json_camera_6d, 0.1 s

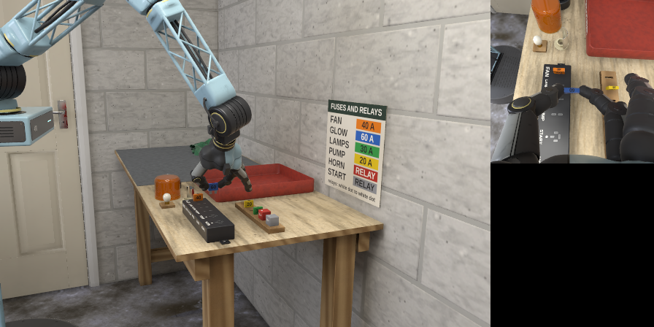R -93 59 1274, -20 64 75, 94 -11 34, 24, tips 0 -26 176, 30 101 174, 0 22 178, -30 101 174. Base. Camera 434, 0 -98 -21
{"arm": {"position": [-0.093, 0.059, 1.274], "rotation": [-0.293, -0.765, 0.574, 0.936, -0.106, 0.336], "gripper": 0.024, "thumb": [0.000, -0.026, 0.176], "index": [0.030, 0.101, 0.174], "middle": [0.000, 0.022, 0.178], "ring": [-0.030, 0.101, 0.174]}, "base": [0.000, 0.000, 0.000]}

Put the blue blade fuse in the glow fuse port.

{"arm": {"position": [-0.111, 0.070, 1.257], "rotation": [-0.291, -0.766, 0.573, 0.934, -0.100, 0.342], "gripper": 0.010, "thumb": [0.000, -0.018, 0.173], "index": [0.030, 0.097, 0.175], "middle": [0.000, 0.009, 0.174], "ring": [-0.030, 0.097, 0.175]}, "base": [0.000, 0.000, 0.000]}
